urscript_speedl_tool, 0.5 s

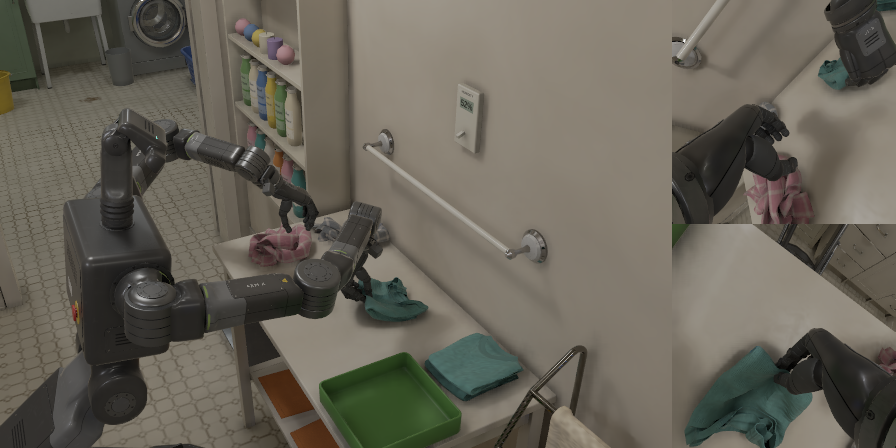R 45 1055 1437, 43 90 12, -86 45 -24, 0, tips 14 36 125, 22 50 126, 5 52 126, -13 48 122, -28 49 109. L -124 948 1612, 0 100 0, -96 0 -27, 36, tips 15 -21 124, 21 -72 125, 4 -73 125, -13 -73 122, -27 -75 110. Base. Camera 1841, -1 50 86, 100 2 0

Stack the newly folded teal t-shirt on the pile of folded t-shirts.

speedl(in_tool([0.005, -0.045, -0.084, -0.10, 0.02, 0.06]), a=5) # right
rq_move(255) # right
set_thumb([0.000, 0.000, 0.000]) # right
set_index([0.000, 0.000, 0.000]) # right
set_middle([0.000, 0.000, 0.000]) # right
set_ring([0.000, 0.000, 0.000]) # right
set_little([0.000, 0.000, 0.000]) # right
speedl(in_tool([0.000, 0.000, 0.000, 0.00, 0.00, 0.00]), a=5) # left
rq_move(159) # left
set_thumb([0.000, 0.000, 0.000]) # left
set_index([0.000, 0.000, 0.000]) # left
set_middle([0.000, 0.000, 0.000]) # left
set_ring([0.000, 0.000, 0.000]) # left
set_little([0.000, 0.000, 0.000]) # left
set_base([0.000, 0.000, 0.000])
